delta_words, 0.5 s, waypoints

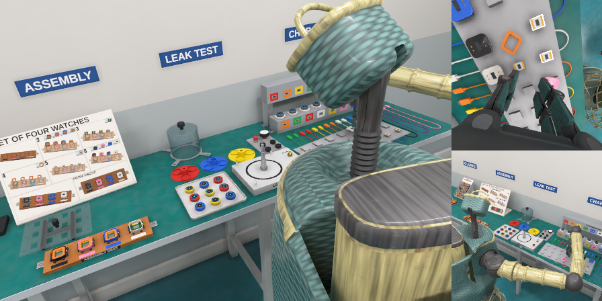R 491 611 1202, 0 100 -1, -14 -1 -99, 39. Base. Camera 1459, -5 49 87, 99 11 0

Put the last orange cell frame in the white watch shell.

R right 80 down 25 away 41 cw 14 B500500500
